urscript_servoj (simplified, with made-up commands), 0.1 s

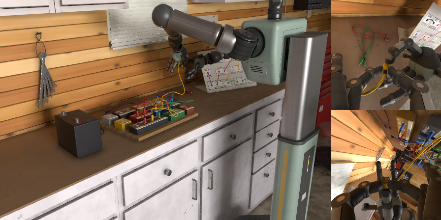R joints 61 50 -75 98 -12 21 -57, 632 -27 237, 33 93 -15, -83 21 -52, 7, tips 0 -15 129, 23 77 146, 0 10 130, -23 78 145. L joints 115 32 -120 103 -27 6 -123, 625 -13 256, 34 -60 -73, -45 -78 43, 5, tips 0 11 144, 23 -87 141, 0 -11 146, -23 -86 141. Torso joints 834. Base. Camera -673 1433 658, 67 -67 -33, -71 -70 -2
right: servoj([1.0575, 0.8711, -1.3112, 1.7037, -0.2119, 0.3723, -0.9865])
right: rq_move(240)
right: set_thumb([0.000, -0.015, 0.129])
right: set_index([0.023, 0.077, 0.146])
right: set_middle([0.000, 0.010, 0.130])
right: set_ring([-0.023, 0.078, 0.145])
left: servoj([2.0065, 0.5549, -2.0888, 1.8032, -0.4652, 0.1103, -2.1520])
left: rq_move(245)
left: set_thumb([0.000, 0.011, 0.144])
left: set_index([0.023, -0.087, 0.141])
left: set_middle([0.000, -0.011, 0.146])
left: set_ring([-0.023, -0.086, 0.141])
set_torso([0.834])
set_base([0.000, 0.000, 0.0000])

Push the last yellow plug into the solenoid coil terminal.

right: rq_move(229)
right: set_thumb([0.000, -0.019, 0.129])
right: set_middle([0.000, 0.013, 0.130])
right: set_ring([-0.023, 0.077, 0.145])
left: rq_move(255)
left: set_thumb([0.000, -0.010, 0.132])
left: set_index([0.023, -0.086, 0.141])
left: set_middle([0.000, 0.024, 0.123])
left: set_ring([-0.023, -0.080, 0.144])
set_base([0.000, 0.000, -0.0001])
